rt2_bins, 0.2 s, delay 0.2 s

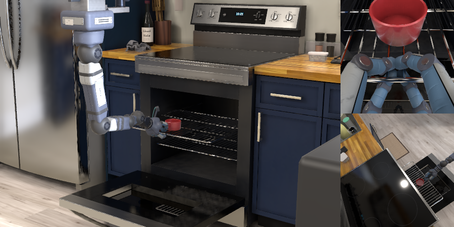R 538 22 555, 87 4 -48, -32 -71 -63, 9, tips 0 -11 144, 8 -5 142, -5 13 145, -14 4 145. Base. Camera -1693 -1798 1342, 76 61 -23, 62 -78 0

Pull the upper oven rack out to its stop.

0 125 128 128 128 128 128 255 128 128 128 128 128 128 129 128 128 128 128 128 128 128 128
